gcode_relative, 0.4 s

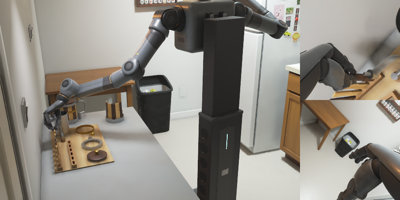R 374 -478 1343, 0 0 -100, 100 0 0, 96, tips 17 -13 122, 29 106 123, 6 107 125, -18 107 121. L 225 790 938, -42 8 -91, -18 -98 0, 0, tips 17 -38 123, 24 -54 125, 6 -55 124, -13 -40 61. Base. Camera -1295 1072 1603, 82 -45 -34, -49 -87 -3

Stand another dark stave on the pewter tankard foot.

T2 G91 G1 X0.1 Y0.1 Z5.4
T2 M100 (ring) 0.0 0.0 -1.9
